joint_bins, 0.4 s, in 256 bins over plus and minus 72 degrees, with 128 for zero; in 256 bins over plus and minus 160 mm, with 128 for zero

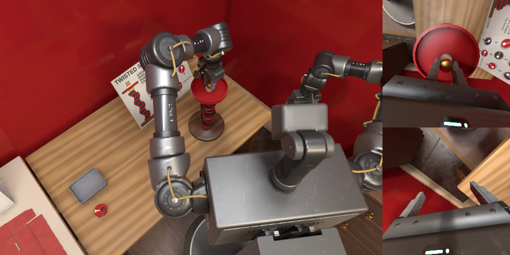R joints 99 44 -114 104 -71 2 150, 505 -329 187, 0 0 -100, 0 100 0, 110. L joints 119 4 -122 82 -64 32 108, 575 82 335, 0 0 -100, 86 51 0, 29. Torso joints 745. Base. Camera -145 237 1210, 51 -5 -86, -11 -99 -1

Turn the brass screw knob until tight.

128 128 128 128 128 128 128 255 133 126 118 131 141 133 43 0 127 128 128 128
